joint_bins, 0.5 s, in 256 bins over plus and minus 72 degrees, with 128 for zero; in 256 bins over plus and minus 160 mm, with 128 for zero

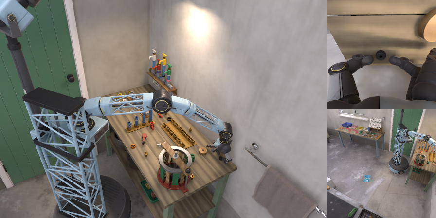R joints 65 75 -5 46 13 53 -124, 457 -853 22, 14 -6 -99, 63 78 4, 39, tips 0 -33 158, 30 125 157, 0 30 160, -30 125 157. Torso joints 527. Base. Camera -801 -874 1291, 75 29 -59, 39 -92 5

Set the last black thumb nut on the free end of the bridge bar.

128 130 128 127 128 127 128 45 128 132 128 128 128 128 128 122 128 128 128 128 128 128 128 128
